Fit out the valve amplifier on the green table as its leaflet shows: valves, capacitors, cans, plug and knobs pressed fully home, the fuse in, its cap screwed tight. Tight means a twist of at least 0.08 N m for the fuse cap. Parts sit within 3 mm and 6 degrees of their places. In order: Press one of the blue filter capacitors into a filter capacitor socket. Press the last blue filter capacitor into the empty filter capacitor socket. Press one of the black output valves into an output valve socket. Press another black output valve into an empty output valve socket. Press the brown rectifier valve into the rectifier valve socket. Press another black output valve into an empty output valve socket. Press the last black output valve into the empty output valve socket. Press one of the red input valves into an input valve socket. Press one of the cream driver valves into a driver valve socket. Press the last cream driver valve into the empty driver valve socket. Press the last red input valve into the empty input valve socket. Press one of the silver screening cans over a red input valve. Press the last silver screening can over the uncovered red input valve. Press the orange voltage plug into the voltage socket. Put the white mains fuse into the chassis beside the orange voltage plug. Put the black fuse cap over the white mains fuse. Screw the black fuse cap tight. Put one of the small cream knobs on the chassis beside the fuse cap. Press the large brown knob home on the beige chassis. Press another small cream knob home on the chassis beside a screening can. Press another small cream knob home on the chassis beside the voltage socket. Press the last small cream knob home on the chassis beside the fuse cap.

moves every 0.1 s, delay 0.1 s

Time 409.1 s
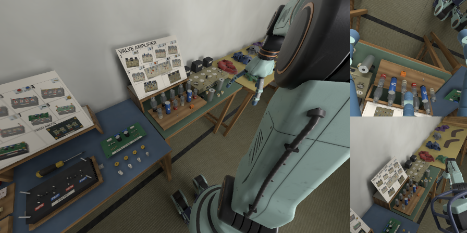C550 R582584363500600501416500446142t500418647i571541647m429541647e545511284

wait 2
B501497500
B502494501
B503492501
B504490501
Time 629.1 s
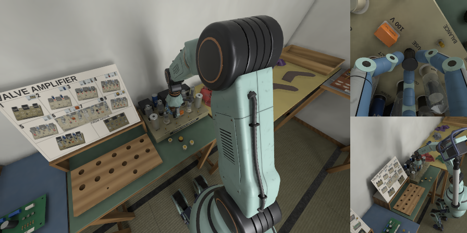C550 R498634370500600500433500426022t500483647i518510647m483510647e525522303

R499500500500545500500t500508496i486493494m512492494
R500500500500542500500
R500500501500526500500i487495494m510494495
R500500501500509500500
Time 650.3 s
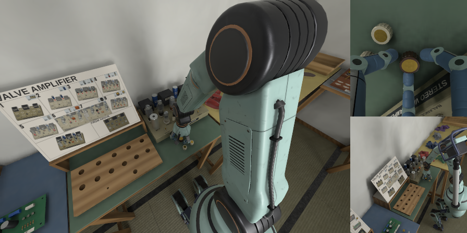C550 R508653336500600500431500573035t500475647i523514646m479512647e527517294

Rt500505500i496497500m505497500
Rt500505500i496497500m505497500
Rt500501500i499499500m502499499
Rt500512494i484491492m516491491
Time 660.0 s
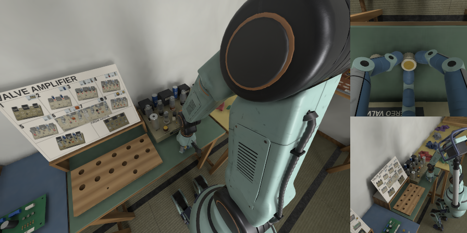C550 R513653324500600500400500494021t500483647i516510647m483510647e530513287

Rt500506497i492495496m508495496
Rt500517490i478487485m522487486
Rt500527482i467480472m533481473
R500499500t500530480i465480469m535480470
R501493501i467480471
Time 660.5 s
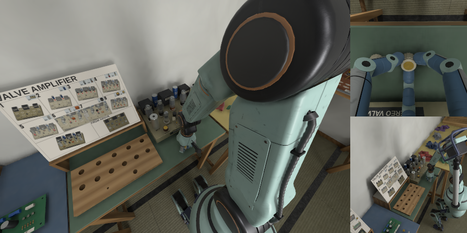C550 R513653324500600500400500494016t500485646i513509646m485509646e530513287

R502485504m533479472
R504475511t500528481i468479471
R508467519
R512465527
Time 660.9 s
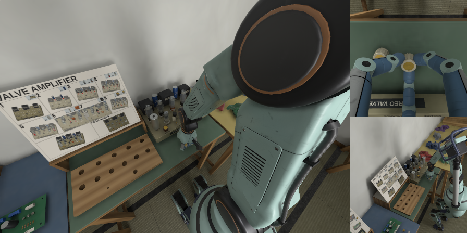C550 R514646326500600500400500494016t500485646i513509646m485509645e533511282

R515466535
R516469540500499499500
R517474541
R519477544500499500500
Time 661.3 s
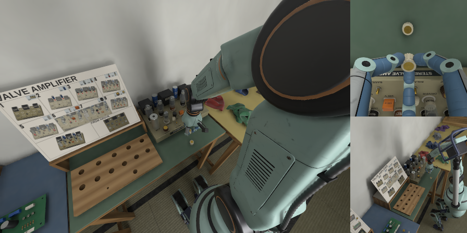C550 R520631340500600500400500493016t500485646i513509645m485509645e536510278

R519481545500498500500
R519486546
R520490547
R520497546501499500500
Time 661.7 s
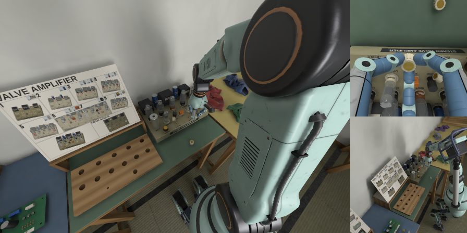C550 R528623359500600499400500491016t500485646i513509645m485509645e536513288

R519506543i469478472
R514518532
R508526520
R503525509
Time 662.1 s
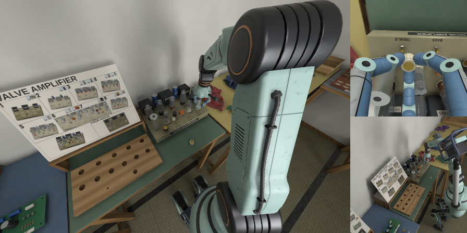C550 R535625377499600499400499490016t500485646i513509645m486509645e537519302

R501519502
R500511500
hold
hold
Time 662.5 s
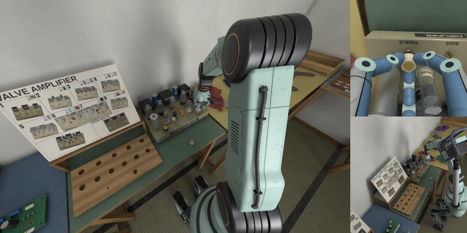C550 R536633380500600500400500490016t500485646i513509645m486509645e537523308

hold
R500501500
R500503500501500501500
R500505500
R500506500
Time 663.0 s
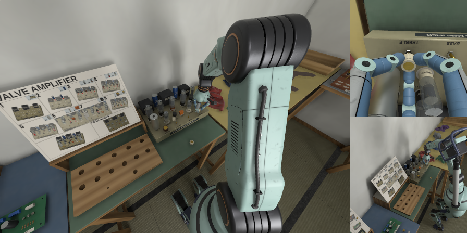C550 R536634380499600500400499490016t500485646i513509645m486509645e537523308

R499506501
R499506500i469477472m532478472
R500505500
R500506500
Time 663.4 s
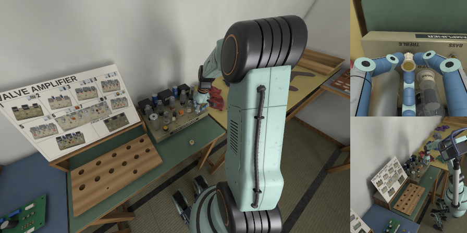C550 R536637380499600501400499490016t500485646i513508645m486509645e537523309

R500506500
R500505500
R500506500
R500509500
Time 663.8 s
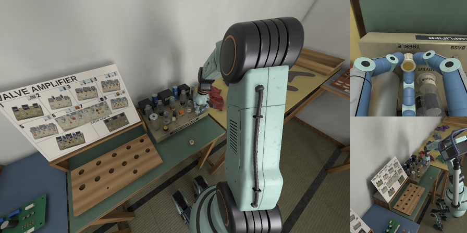C550 R536638380499600501400499490016t500485646i513508645m486509645e537524310

R500511500
R500512500i467481472m533481473
R500514500
R500500501
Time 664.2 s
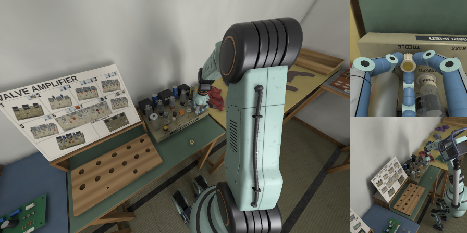C549 R536639380499600501400499490015t500484645i513508645m486509644e537524311

hold
hold
hold
hold
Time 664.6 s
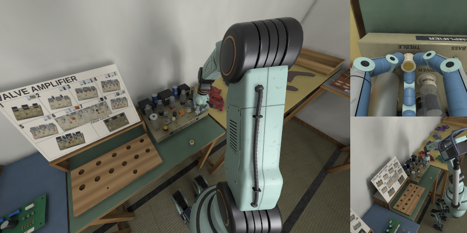C550 R536639380499600501400499490016t500485645i513509645m486509645e537524310

hold
R500500500
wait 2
Rt500515492i481489488m519489488
R500499500t500499500i499500500m501500500
Rt500498500i502501500m498501500
Rt500496500i503502500m497502500
Rt500490500i510505500m491505500
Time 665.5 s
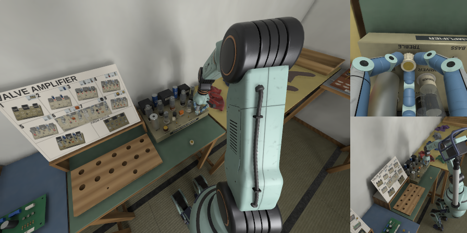C550 R536638380499600501400499490020t500482646i514509646m484510646e537524310

Rt500487500i512506500m489506500
Rt500491501i509505501m492504501
Ri505502501m496501501
R500499500
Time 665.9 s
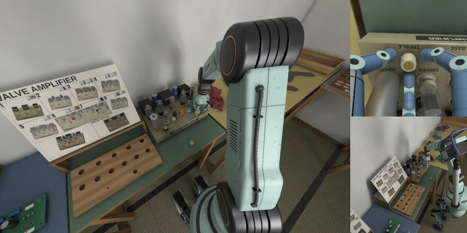C550 R536638380499600501400499490042t500471646i525515646m475515646e537524310

R500498500
R500493501
R500487501
R500477500
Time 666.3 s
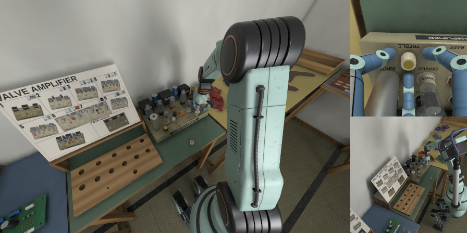C550 R536637380499600501400499490044t500470646i526515647m474515646e537523309

R500466499
R498463494500499500500
R496468485499497500500
R494480475499493500500
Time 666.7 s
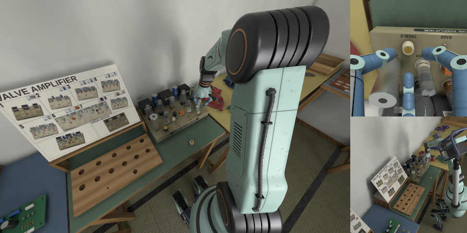C550 R536624379499600501401499490044t500470646i526515647m474515647e537519302

R492492468500488500500
R491502467500484500500
R492506470499482500500
R493508474499482500500
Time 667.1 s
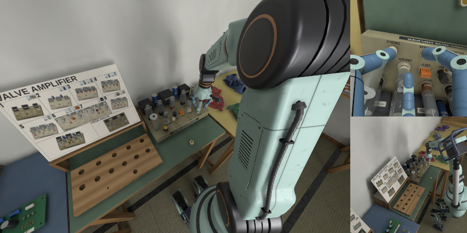C550 R533619367499600501404499473044t500470646i526515647m474515647e537514291

R493510476499482500500
R494511476499482500500
R494512476500482500500
R494513476500483500500
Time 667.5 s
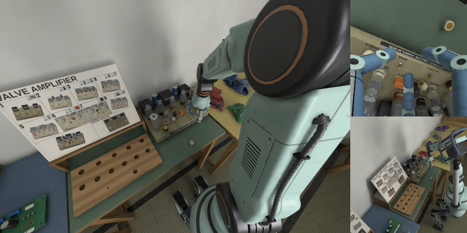C550 R530624354499600500416499445044t500470646i526515647m474515647e537511283

R493515475500483500500
R492519472500482500500
R492523469499482500500
R492527469499486500500
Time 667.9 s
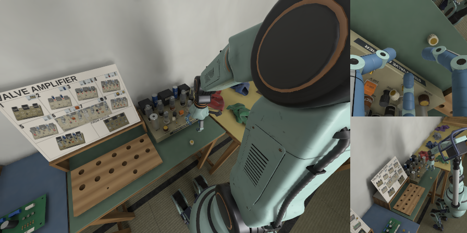C550 R527630344500600500431500427044t500470646i526515647m474515647e537510280

R492532471500490500500
R494529478500494500500
R496523487
R498515495
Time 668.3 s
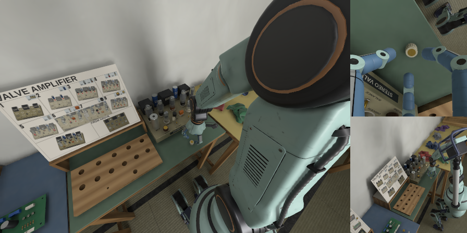C550 R524643332500600500444500417044t500470646i526515647m474515647e535511281

hold
hold
hold
R500500500
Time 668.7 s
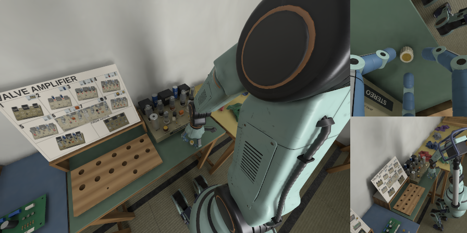C550 R524647331500600500444500417044t500470646i526515647m474515647e534512284

R500501500t500505500i496498500m504498500
R500507502
R500514504500501500500i496498500m504498500
R499514504t500505500i496497500m504498500
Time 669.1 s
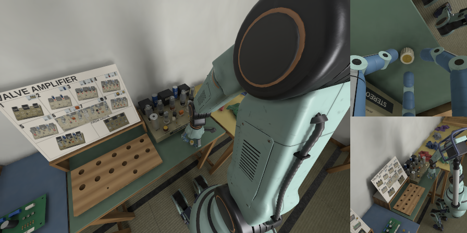C550 R524649331500600500444500417037t500475646i523514647m477513647e534512286

R499510502t500505500i496497500m504498500
R500505499i496497500m504498500
Rt500505500i495498500m504497500
R500500500t500505500i495498500m504497500
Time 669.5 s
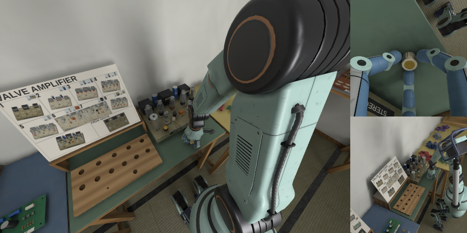C550 R524653332500600500444500417027t500480646i519511647m481511647e533514290

Ri495498500m504497500
Rt500505500i495497500m504498500
Rt500505498i493496497m507496497
Rt500517491i479487486m521488486
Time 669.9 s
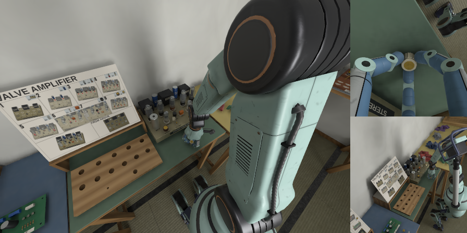C550 R524653332500600500444500417020t500483647i516509648m484509647e533514290

Rt500526482i467481473m533481473
Rt500529480i465480469m536480469
R500499500i466481471
R500492502t500526482
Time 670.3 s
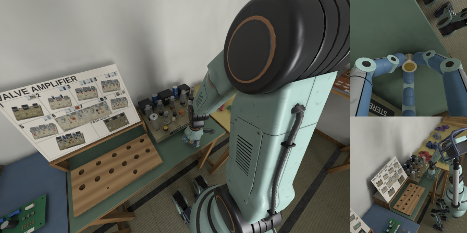C550 R524653332500600500444500417015t500486645i514508645m485509646e533514290

R500484506t500526483m535479470
R499475515
R498469526
R498468537
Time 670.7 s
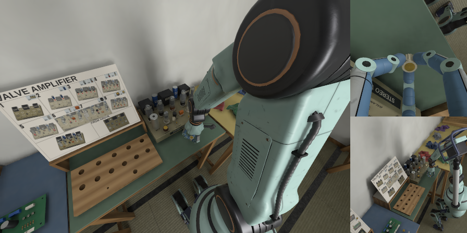C550 R523644337500600500444500417015t500487645i514508645m485509646e534512286

R498470544
R497475548
R496480549
R497489544501500500500
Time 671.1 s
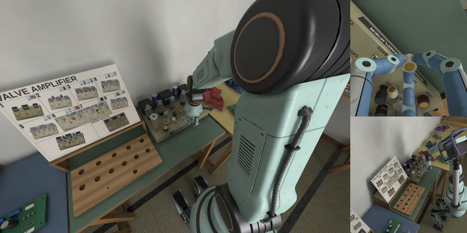C550 R522632356500600499444499417015t500487645i514508645m485509646e534513289

R498496538
R498505523
R499512510
R500509503
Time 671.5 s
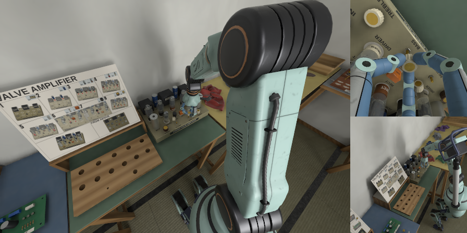C550 R521632369500600500444500417015t500487645i514508645m485509646e533518299

R500504500
hold
hold
Ri466482471
R500502500498500502500
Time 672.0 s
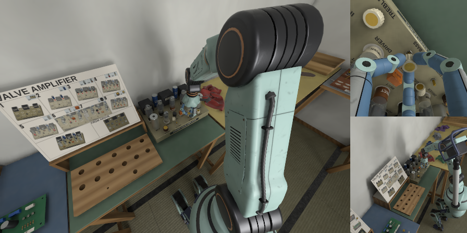C550 R521634369500600500444500417015t500487645i514508645m485509646e532519300

R501504500496500504500
R501505501
R501506500499500501500
R500506499
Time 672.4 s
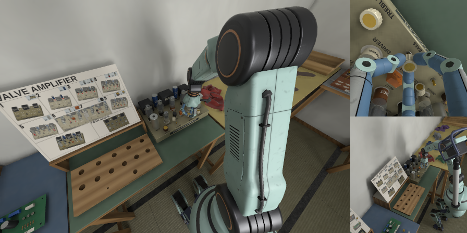C550 R521635369496600497444495417015t500487645i513509645m485509646e533520302

R500506500
R500506500
R500506500
R499505499
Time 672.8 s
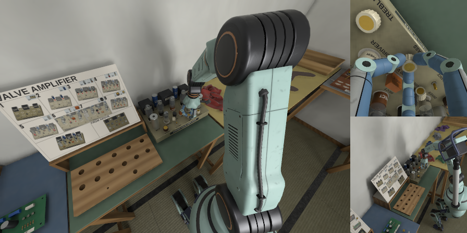C550 R521638369496600496444495417015t500487645i513509645m484509646e533521304

R499506499
R500507500
R500509500t499525484i467482473m536480469
R500511499
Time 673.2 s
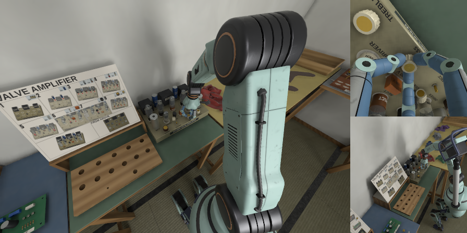C549 R521639370496600497444495417015t500487645i513509645m484509646e532521305

R500512499t500526482i467480472m535480470
R499514499
R499500500
hold
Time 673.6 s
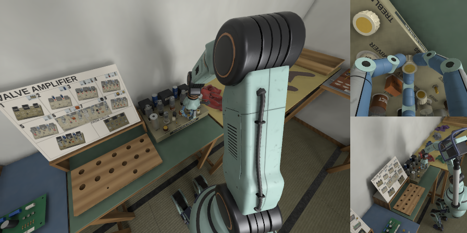C549 R521639370496600497444496417015t500487644i513508645m484509645e532522306

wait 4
R499500500
hold
R499499500
hold
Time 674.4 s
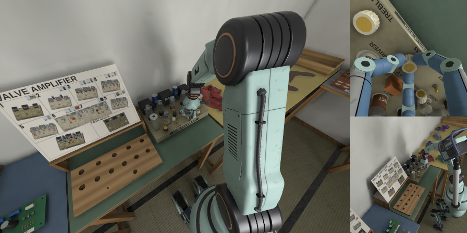C550 R521639369496600497444495417015t500486644i513508645m484508645e532522305

hold
Rt500514493i481489489m520489489
Rt500500501i499500500m501500500
Rt500498500i502501500m498501500
R500500500t500496500i503502500m497502500
Rt500491500i508504500m493504500
Rt500489500i509505500m492505500
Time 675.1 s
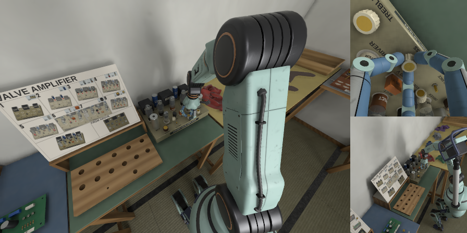C550 R521639369496600497444495417021t500483645i516509646m482510646e533521305

Rt500491501i508504501m495504501
Ri504502501
R500499500
R500497500
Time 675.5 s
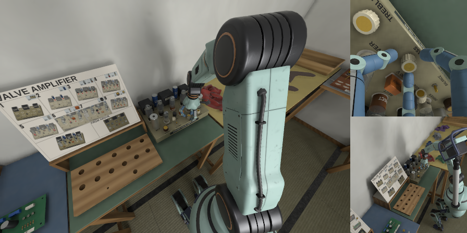C550 R521639369496600497444495417039t500473646i524514646m475514647e533521305

R500493500
R500488500
R499481500
R498473499
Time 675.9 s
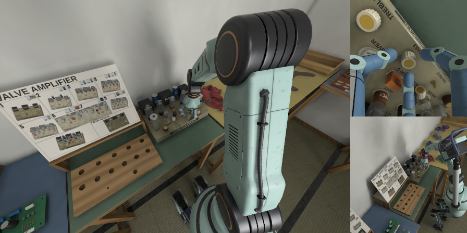C550 R521636369496600497444495417040t500472646i524514647m475514647e533520303

R493473499500503500500
R485478498500509499500
R481486497500513499500
R482492497500515499500
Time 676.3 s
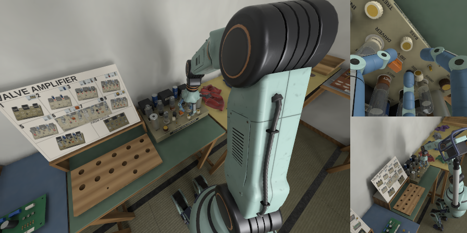C550 R517625369497600497439496421040t500472646i524514647m475514647e533517297

R486495497500517499500
R487497497500517499500
R488498498500516499500
R488499498501517499500
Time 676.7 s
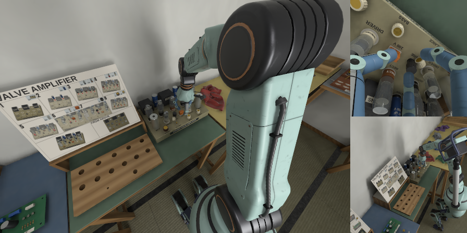C550 R511622367498600498422497438040t500472646i524514647m475514647e531517295

R489500498501517499500
R488501498500516499500
R487502498500516499500
R486503497500517499500
